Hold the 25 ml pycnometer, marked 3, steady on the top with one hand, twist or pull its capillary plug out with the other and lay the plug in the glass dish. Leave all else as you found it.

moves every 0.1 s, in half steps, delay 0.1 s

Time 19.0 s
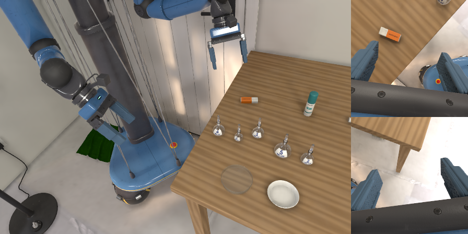C546 R446632362559577475494473404094e369604442 L527638430509588454400508496094e456604498

hold
R507496502 L502496496498502501500
R516494505502500499500 L504492492498504501500
R533488507503498498500 L511486484494508502500
R553480510505498496500 L516478475491514504500
R571474514506498495500 L520472467490518507500
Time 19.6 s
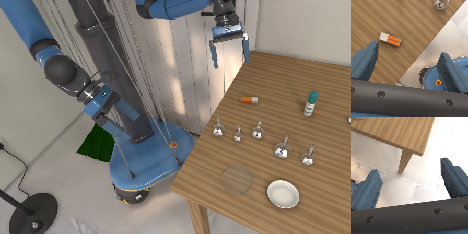C546 R452629363560577476494475403094e370604440 L529636427506587451400507501094e458604496

R584470519508496494491 L524466462489520506495
R588468521507496492500 L525462461488522507500
R588466521507498492474 L525462461486522508486
R588466521508496494500 L524462459486522508500
R588464521510496493460 L523462460488522507490
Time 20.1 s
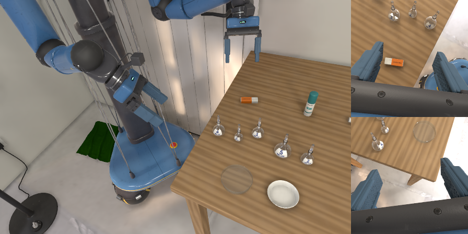C546 R475621368565574483495481402090e381603431 L536626416489581442402501520080e473604487

R588464521508496491468 L524460462488522507500
R588466521507496492464 L525460461486522508490
R587466522507498492500 L525462461486522508500
R588466521507498492484 L525462461486522508496
R588466521508496494500 L524460462486522508500
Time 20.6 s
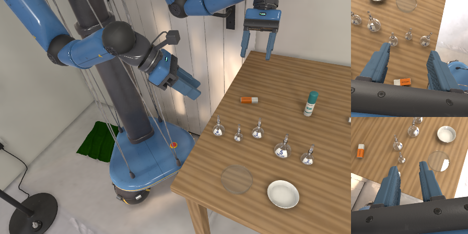C546 R498613373569571490497488401032e396598423 L542616406472572437408498539060e491599478

R588466521510496493500 L524460462486522505500
R588464521508496491500 L524462462486522505500
R586464520507496492500 L524462462488522507500
R580468520507498492500 L522462466488520507500
R570472517505498494500 L520466470489518506500
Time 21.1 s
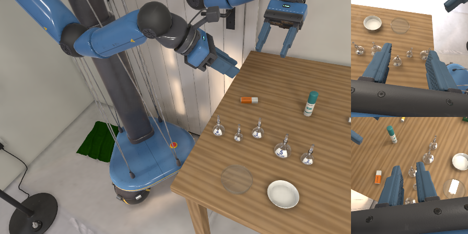C546 R525602379575567498501497400024e413588418 L549605394452561437420499560056e508590469

R552478513505498496500 L516476478491512504500
R533484507503498498500 L509484486495508504500
R516492505 L502490493498504501500
R504496502
hold
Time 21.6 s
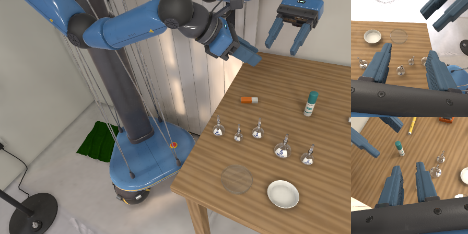C546 R536598382576565502502500400024e422581416 L552600390444555438426500567056e516582464

hold
R500500500
R500502500 L503502500
R500510500e498512501 L500510500e502510499
R500522500e498524501 L500520500e500522500
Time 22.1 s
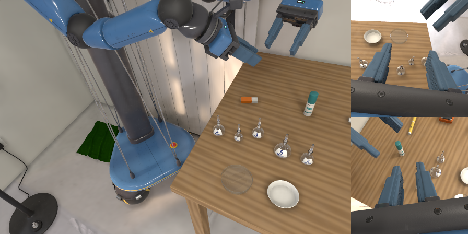C546 R536599382576565501502500400024e422581416 L552600390444556438426500567056e516582464

R500530500e500534500 L500530500e500534500
R500538500e498540501 L500538500e500540500
R500548500e498544501 L500548500e498542501
R500552500e497544502 L500552500e498542501
R500546500e498542501 L500546500e498542501
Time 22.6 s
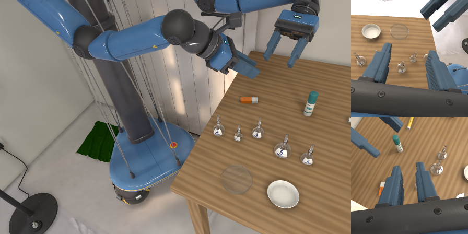C546 R536610382576565501502500400024e422590416 L552611390444556438426500567056e516592464

R498540501e498542501 L498540501e500542500
R498538501e498542501 L498538501e500540500
R498540501e498542501 L498540501e500540500
R500540500e498542501 L500542500e500540500
R500538500e500542500 L500538500e500540500
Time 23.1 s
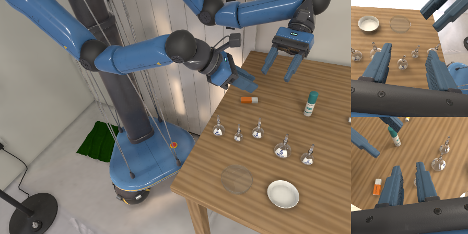C546 R536621382576565501502500400024e422602416 L552622390444556438426500567056e516603464

R500538500e500542500 L500538500e500540500
R500540500e498542501 L500540500e500540500
R500542500e498542501 L500542500e500540500
R500540500e498542501 L500540500e500540500
R500538500e500542500 L498538501e500540500
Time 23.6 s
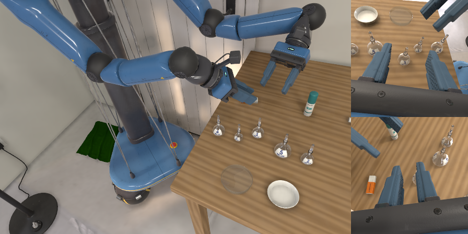C546 R536633382576565501502500400024e422614416 L552635390444556438426500567056e516615464

R500540500e498542501 L498538501e500540500
R498540501e498542501 L500540500e500540500
R498540501e498542501 L500540500e500540500
R500538500e500542500 L500538500e500540500
R500536500e500542500 L500536500e500540500
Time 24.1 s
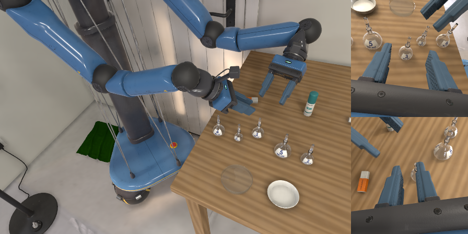C546 R536645382576565501502500400024e422625416 L552646390444556438425500567056e516626464

R500530500e500540500 L500530500e502540499
R500520500e502532499 L498522501e502532499
R500510500 L498510501
hold
hold
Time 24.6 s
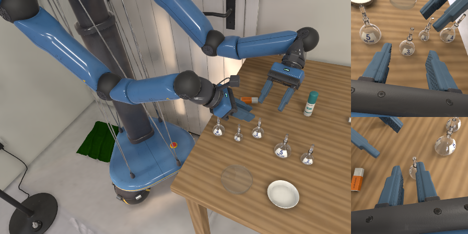C546 R536651382576565501502500400024e422634416 L552652390444556438425500567056e516635464

hold
hold
L499504498
L491512492
L484524482
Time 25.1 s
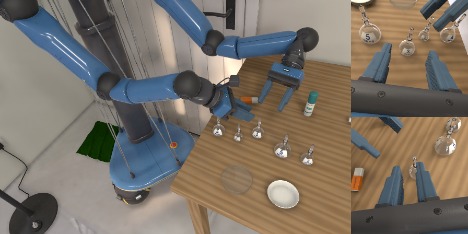C546 R536651382576565501502500400024e422633416 L552653389444556438425500567056e516635464

R502502499 L471542469
R505506496 L460558457
R508510494 L460560457
R511514492502500499494 L466552465
R514514492 L479536478
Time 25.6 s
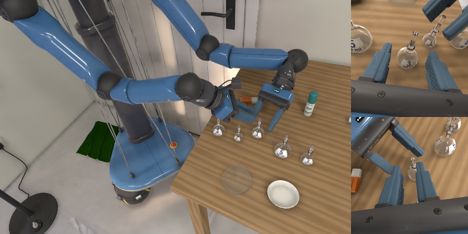C546 R537652381576565501502500400024e423633416 L544665381444556438426500567056e511638461

R515516494 L490520490499500498478
R515518496 L496508495
R517516500
R514512499 L500500500
R510510500
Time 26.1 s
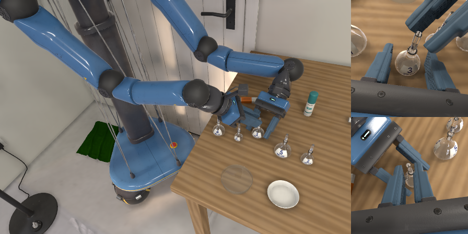C546 R542657380577564502502501400018e426630414 L541670377445556438426500567045e509638460

hold
hold
L500500500500500500494
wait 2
R500500500500500500482
hold
R500500500
hold
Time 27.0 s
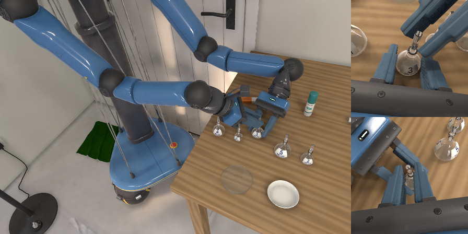C546 R543658380577564502502501400018e427629414 L541670377444556438426500567038e509638460

hold
hold
R500500500500498500500
R500500500500494500500 L498500501
R500498500500488500500
R500498500500482500500
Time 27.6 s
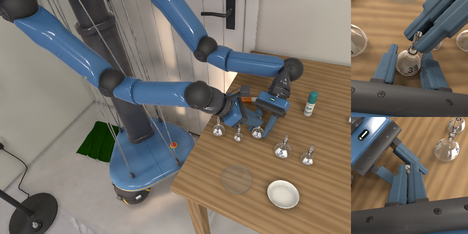C546 R543658379577564503504501400006e427628414 L541670377445556438425500567038e509638460

R500494500499478498500
R500490500500480500500
R500482500500482500500
R500474500498486501500
R498476501500490500500
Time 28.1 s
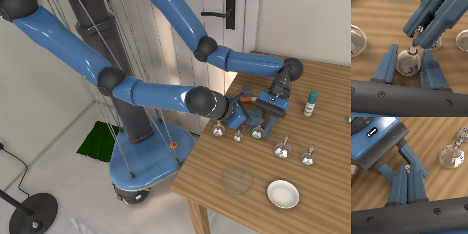C546 R543656380575564517522500402006e429623409 L541670377445556438426500567038e509638460

R498482501500492500500
R500490500
hold
R499500498
hold
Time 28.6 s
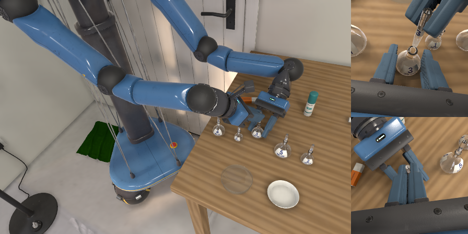C546 R543652380574564521527500404006e431621407 L541670377445556438426500567038e509638460

hold
R498500497494494502500 L500500500501500502517
R493502490485484504500
R486504481475472507500
R481506474464460509500
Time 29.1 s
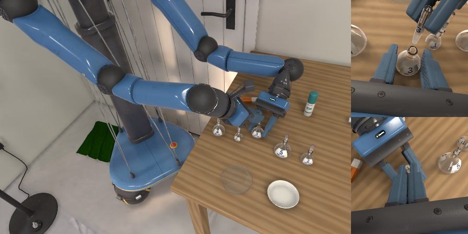C546 R542652378572566522533495406006e431619406 L541670377444555438426500567038e509638460

R475506467454450512500
R471508462447444513500 L501496502
R469508459442440513500 L504488505
R469508456444440515500 L508476511
R469506456445440514500 L516462518
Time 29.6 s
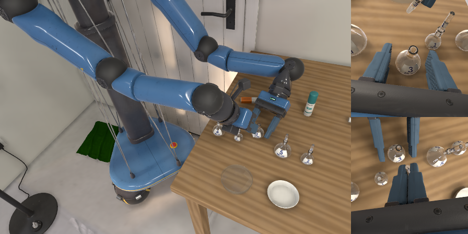C546 R535654369553583518573465442006e436609401 L541669378444556438426500567055e509638460

R471506455444440512500 L524450525500500500513
R472508453442440513500 L529442535
R474510452442440513500 L534440542498500501532
R473518451444442515500 L537446542
R470526447445442514500 L535454539500502500539
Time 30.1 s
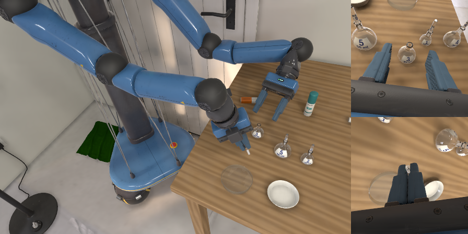C546 R527657356537593496592464513006e437606400 L549656386444555438425500567055e513636463

R470530447447444513500 L523468528
R474532449450448510500 L514484515500500500500
R480526460459458509500 L505492506
R485516471472470506500
R492508486484484505500
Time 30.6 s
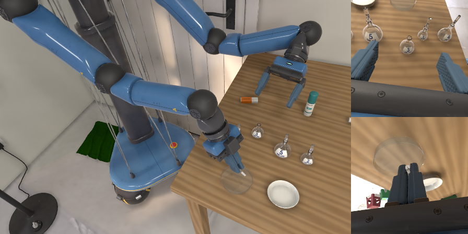C546 R520665342535589470574493567006e432616403 L554648392444555438426500567094e518634465

R496504495494494502500
R500502500497498500500
R500500500 L500500500
hold
hold
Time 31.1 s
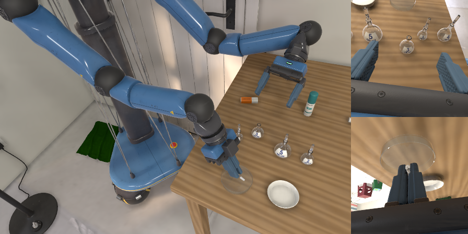C546 R519666340536587466568500573006e430618403 L554648392444555438426500567094e518634465

R498506501
R500514500
R500522500
R500522500
R498518501
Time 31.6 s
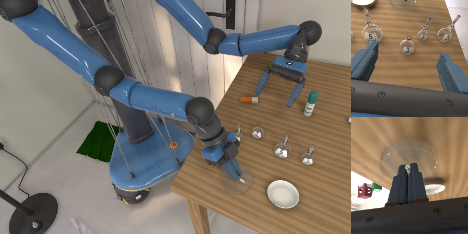C546 R519670340536587466569500573006e430618403 L554648392444555438426500567094e518634465

R498510501
hold
R500500500
hold
hold
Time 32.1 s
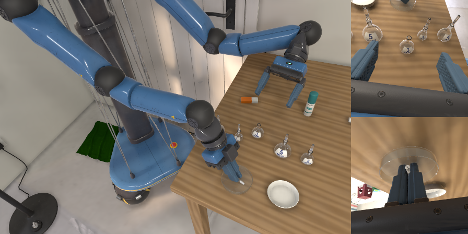C546 R519672340536587466569500573006e430618403 L554648392444555438426500567094e518634465

R500500500500500500516
hold
R498498501
hold
hold
hold
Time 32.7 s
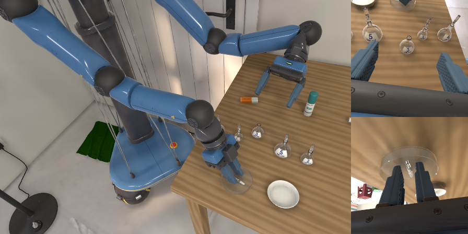C546 R519672340536587466569500573022e430619403 L554648392444555438426500567094e518634465

R500498500500500500503
R500492500499500498500
R498480501498500497529
R494460505494500492500
R487442512490500490540
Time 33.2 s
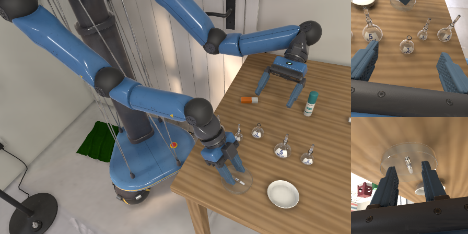C546 R518668340538586465569500573046e430620404 L554648392444555438426500567094e518634465

R478432521489500488529
R474428525488500487527
R476444521490500490500
R484466512492500493500
R494484505
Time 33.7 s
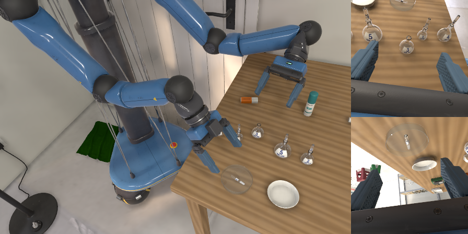C546 R513652346546577457568500573094e422631410 L554648392444555438426500567094e518634465

R498496501
hold
hold
hold
hold
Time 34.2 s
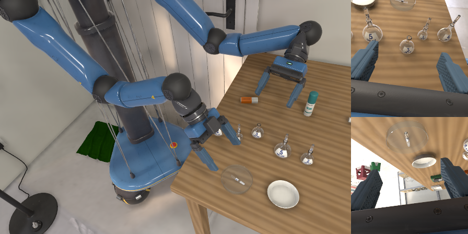C546 R512651346547577456568500573094e421633411 L554648392444555438426500567094e518634465

hold
hold
hold
hold
hold
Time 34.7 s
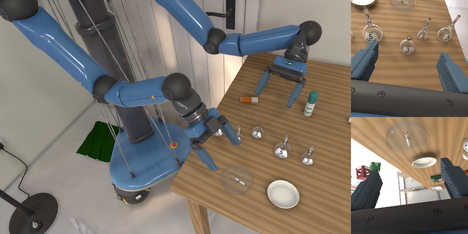C546 R512651346547577456568500573094e421633411 L554648392444555438426500567094e518634465

done
